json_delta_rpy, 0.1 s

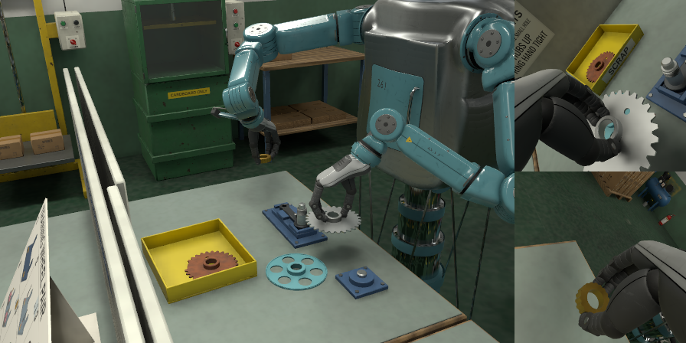R 393 -209 129, -1 0 -100, -88 -48 1, 35, tips 14 22 124, 21 73 125, 4 71 124. L 383 150 122, 0 0 -100, -97 25 0, 30, tips 15 -24 124, 22 -69 125, 4 -69 125. Base. Camera 880 951 624, -34 -85 -39, -92 39 -3

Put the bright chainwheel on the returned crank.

{"right": {"grip": 0.21}, "left": {"position": {"x": 2.4, "y": -23.1, "z": -0.7}, "rotation": {"roll": -0.2, "pitch": -0.1, "yaw": -0.2}, "grip": 0.15}}
